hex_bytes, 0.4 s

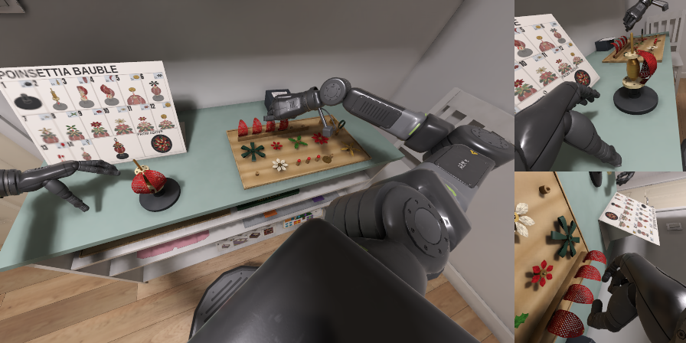R 96 386 534, -18 76 63, -96 0 -27, 19, tips 17 23 106, 17 71 108, 6 43 74, -10 40 66, -22 39 59. L -415 448 249, 53 85 -1, -46 29 -84, 96, tips 15 12 123, 21 -106 124, 4 -106 125, -13 -107 122, -28 -104 102. Base. Head -43 49. Camera 1308, 5 80 60, 100 -7 0

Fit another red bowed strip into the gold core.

7A45AE9967CD80E7C5CC6800800800800800800800800800800800800800800800800800800800800800000800800800800800800800800800800800800800800800800800800800800
